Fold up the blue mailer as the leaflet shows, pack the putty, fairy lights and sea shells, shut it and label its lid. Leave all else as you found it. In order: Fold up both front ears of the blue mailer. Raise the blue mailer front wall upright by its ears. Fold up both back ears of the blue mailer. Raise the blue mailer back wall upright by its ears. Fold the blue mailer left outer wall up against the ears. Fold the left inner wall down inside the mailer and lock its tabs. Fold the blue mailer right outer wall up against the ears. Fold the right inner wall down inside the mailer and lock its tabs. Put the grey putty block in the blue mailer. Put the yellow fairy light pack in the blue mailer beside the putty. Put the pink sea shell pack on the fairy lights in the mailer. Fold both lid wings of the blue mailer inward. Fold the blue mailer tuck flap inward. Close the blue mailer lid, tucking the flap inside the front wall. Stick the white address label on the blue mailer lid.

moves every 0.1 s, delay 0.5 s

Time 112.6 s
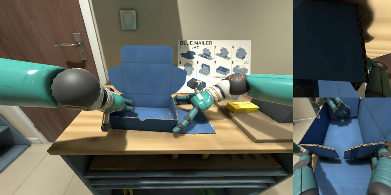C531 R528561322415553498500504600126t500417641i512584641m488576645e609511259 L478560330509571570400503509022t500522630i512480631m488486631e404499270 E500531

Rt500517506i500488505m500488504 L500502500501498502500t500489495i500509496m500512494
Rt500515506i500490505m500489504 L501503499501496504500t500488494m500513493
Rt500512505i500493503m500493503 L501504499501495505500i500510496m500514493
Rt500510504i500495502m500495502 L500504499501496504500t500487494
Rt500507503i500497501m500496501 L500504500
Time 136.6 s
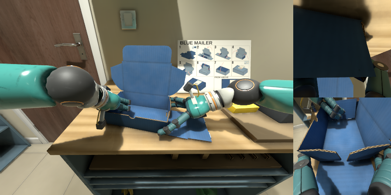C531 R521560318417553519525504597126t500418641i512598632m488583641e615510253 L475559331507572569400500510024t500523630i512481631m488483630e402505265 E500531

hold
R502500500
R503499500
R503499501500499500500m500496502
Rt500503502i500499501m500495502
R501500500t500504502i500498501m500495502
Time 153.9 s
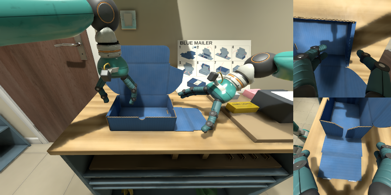C531 R547555322430571498484486598126t500411636i512588638m488588638e619500257 L480545324500600504400500500075t500547646i512454646m488454647e418493280 E500531

R511494499515482487500
R508498500513480488500
R506502501510478490500
R503505503508477490500
R501506504507476490500e491496512
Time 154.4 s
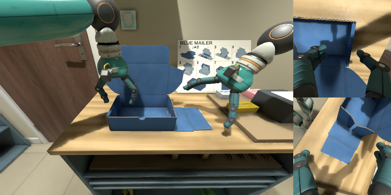C531 R557548320450587502448468580126t500411636i512588638m488588638e624489257 L480545324500600504400500500075t500547646i512454646m488454647e418493280 E500531

R500508504507476490500
R500510504508477490500
R500510504508477490500
R499510504507478491500
R499506503504485494500
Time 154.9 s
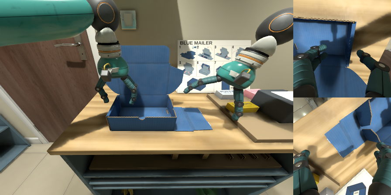C531 R560549321467594505416469544126t500411636i512588638m488588638e624485259 L480545324500600504400500500075t500547646i512454646m488454647e418493280 E500531

hold
hold
hold
hold
Rt500503503i500497503m500497503
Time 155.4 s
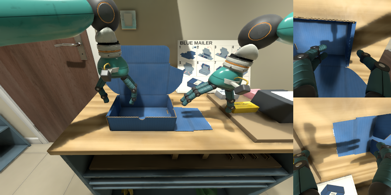C531 R561554323482598506402482501126t500411636i512588638m488588638e619485264 L480545324500600504400500500075t500547646i512454646m488454647e418493280 E500531

Rt500508506i500492506m500492506
Rt500512508i500488508m500488508
Rt500511507i500488507m500488507
Ri500492504m500492504
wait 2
Rt500501500
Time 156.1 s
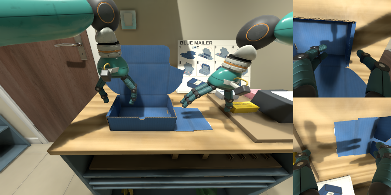C531 R561554323483598506401483499126t500414639i512586640m488586640e619485264 L480545324500600504400500500075t500547646i512454646m488454647e418493280 E500531

R500501500t500508499i500492500m500492500 L500502500
R500502500t500512499i500487500m500488500 L500505500
R500502500i500488500m500489500 L501508499
R500502500t500509500i500489500m500489500 L501509499
R500502500t500508500i500488500m500489500 L500509500
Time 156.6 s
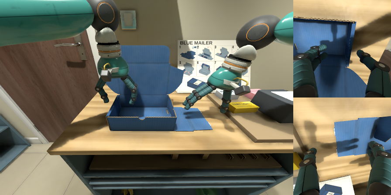C531 R561554323483598506401483499126t500425646i512574646m488574647e619485264 L480545324500600504400500500075t500547646i512454646m488454647e418493280 E500531

R499502500t500507500i500488500m500489500 L500508500
R499502500t500506500i500488500m500489500 L500508500
R500503500t500506500i500488495m500489498 L500509500
Rt500507500i500488491m500489494 L500509500499500500500
R500502500t500508500i500487485m500488489 L500509500
